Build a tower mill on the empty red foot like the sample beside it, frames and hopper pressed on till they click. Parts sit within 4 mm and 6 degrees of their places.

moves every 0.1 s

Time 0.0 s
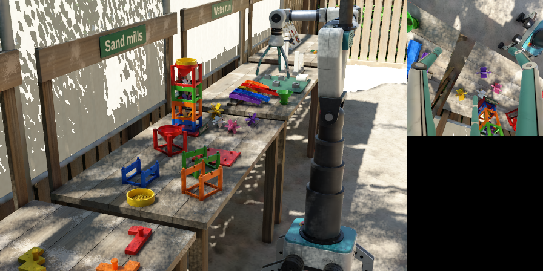C520 R595660929500600500461500408175t500404700i583548700m417548700e681582905

R500498499
hold
Re500490499
R501499498e500481498
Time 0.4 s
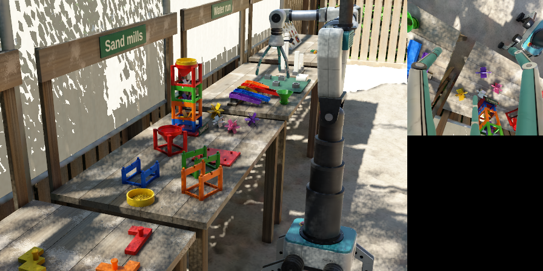C520 R595660929500600500461500408175t500404700i583548700m417548700e681582905

Re496473498
R500498498e495467497
Re491462496
Re489457494
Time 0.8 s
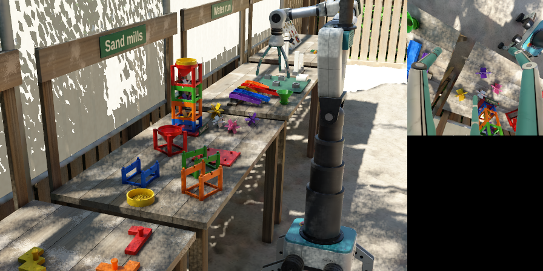C520 R595661929500600500461500408175t500404700i583548700m417548700e679572904

Re486454492
Re483454491
Re480456490
Re478458489
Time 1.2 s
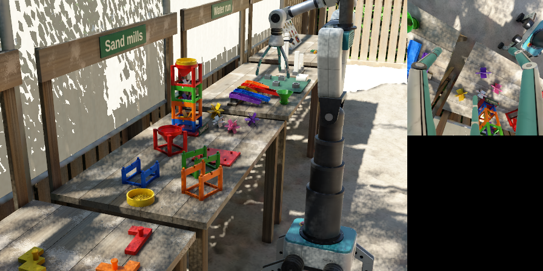C520 R595660929501600500461500408175t500404700i583548700m417548700e674555901

Re476461488
Re475464488
Re475468488
hold
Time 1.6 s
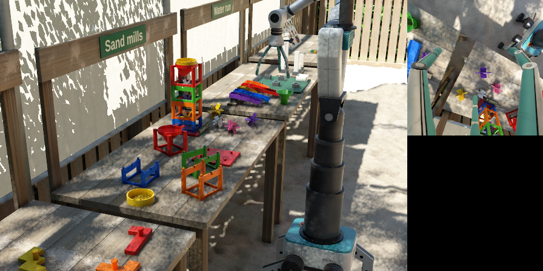C520 R595660929501600500461500408175t500404700i583548700m417548700e665541896

Re490491496
hold
hold
hold
hold
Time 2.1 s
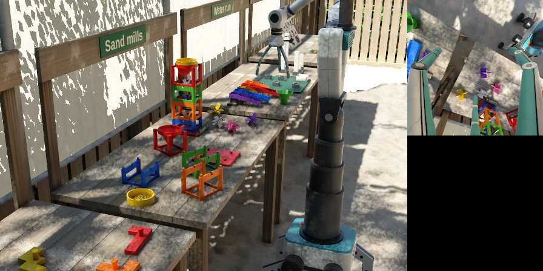C520 R595660929500600500461500408175t500404700i583548700m417548700e662538895

B500502501
B502507506
B504514513
B505522519
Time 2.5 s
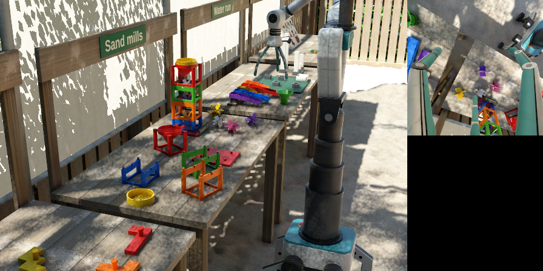C520 R591661927500600499462499407175t500404700i583548700m417548700e658538893

B507530526
B508537532
B510543538
B511548543
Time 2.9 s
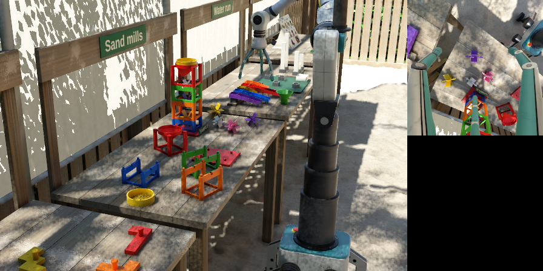C520 R567660908500600500471500404175t500404700i583548700m417548700e637537881

B512553548
B512558552
B513562555
B513565558
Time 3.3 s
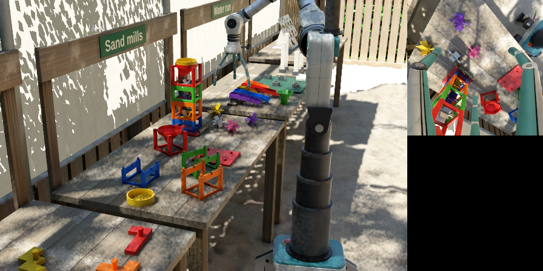C520 R532661876500600500486500401175t500404700i583548700m417548700e605537860

B514568561
B514570563
B514571563
B514571563
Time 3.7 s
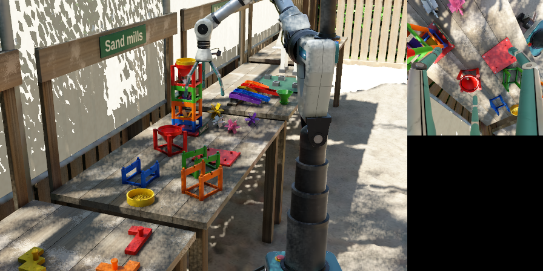C520 R497660829501600500505500400175t500404700i583548700m417548700e572537828

B514570563
B514569561
B514566559
B513563556
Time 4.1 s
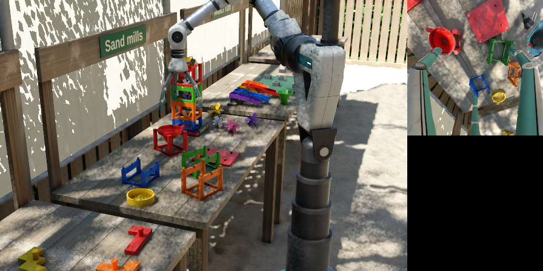C520 R471660777501600500523500403175t500404700i583548700m417548700e546538790

B512558553
B511554548
B511549544
B510543539
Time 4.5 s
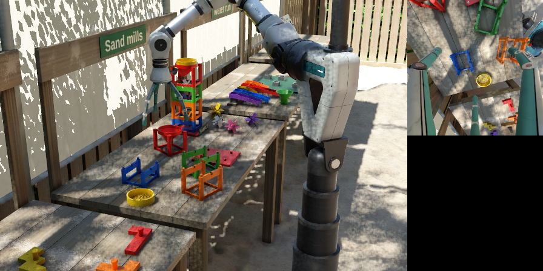C520 R458660733500600500537500407175t500404700i583548700m417548700e530538757

B508536533
B507530526
B505523520
B504515514
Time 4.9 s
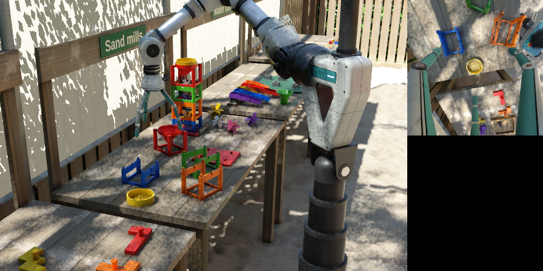C520 R454660707500600500545500411175t500404700i583548700m417548700e523538737

B502507507
hold
hold
hold
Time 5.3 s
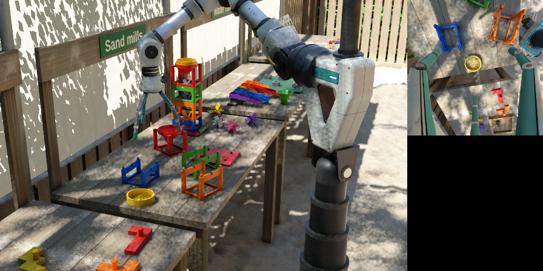C520 R453661704500600500546500411175t500404700i583548700m417548700e522539735

hold
hold
hold
hold
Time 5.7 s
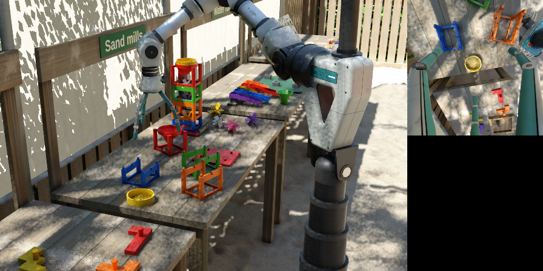C520 R453661704500600500546500411175t500404700i583548700m417548700e522538734

hold
hold
R500496506500496500500t500503500i497499500m503498500
R499493514500490500500t500509500i492496500m508496500
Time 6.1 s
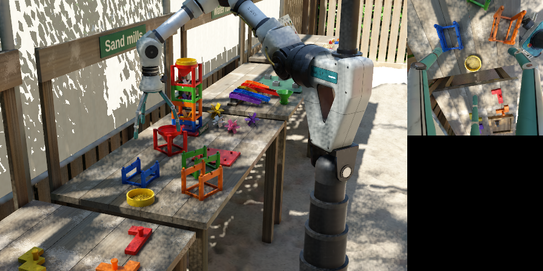C520 R453660705500600500548500412174t500406700i581547700m419547700e522538734

R497489525500484500500t500512500i490494500m510494500
R495487532500479500500t500511500i491494500m510494500
R495486537500477500500t500511500i491494500m509494500
R494485538500476500500t500511500i491495500m509495500
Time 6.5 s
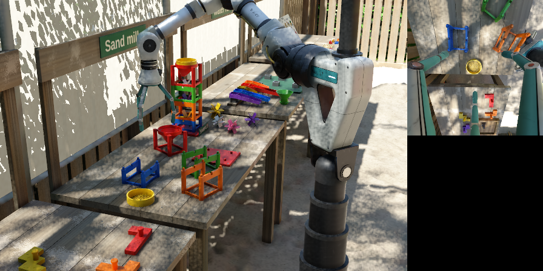C520 R451656715500600500567500426142t500423700i567539700m433538700e526541740

R494484538500475501500t500511500i491495500m510495500
R494484537501475501500t500511500i490495500m510495500
R495485535501477500500t500511500i490495500m510494500
R496487531501480500500t500511500i490494500m510494500
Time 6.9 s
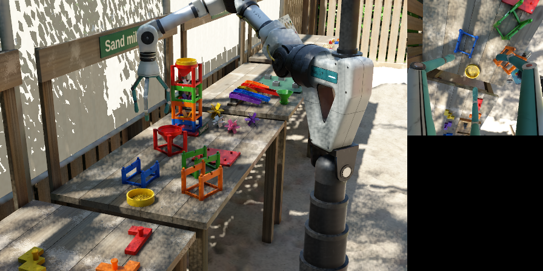C520 R449652728500600500585500447112t500438700i554532700m446531700e531545745

R497490523500485500500t500511500i490494500m510494500
R498493515500490500500t500511500i490494500m510494500
R500495508501494500500t500511500i490494500m510494500
R501497503t500512500i490494500m510494500
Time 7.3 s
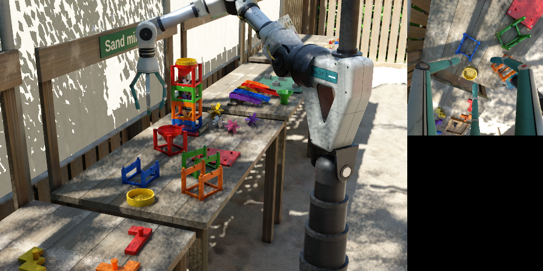C520 R448650733500600500590500457081t500453700i541524700m459523700e532547747

R501497501t500512500i490494500m510494500
Rt500512500i490494500m510494500
Rt500512500i489494500m511494500
Rt500513500i489494500m511494500
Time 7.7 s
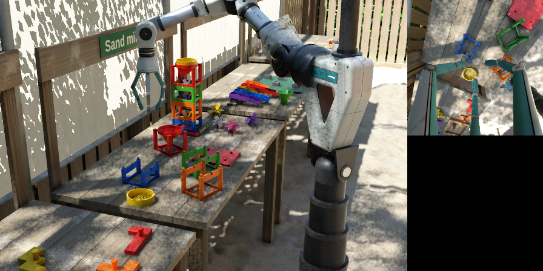C520 R447649733500600500591500458049t500470700i528516700m473516700e532547747

Rt500506500i489494500m510494500
Rt500506500i495497500m505497500
Rt500502499i499499499m501499499
Rt500508498i493496498m507496498
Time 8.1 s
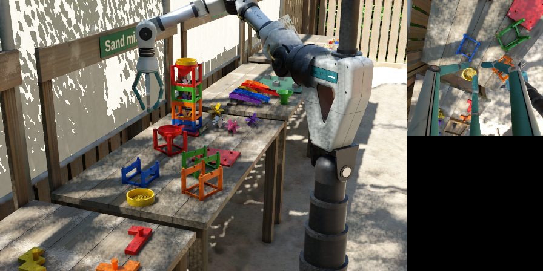C520 R447649733500600501591500458033t500478699i521512699m480511699e532547747

R503498499t500501500i498499500m501499500
R503497498
hold
hold
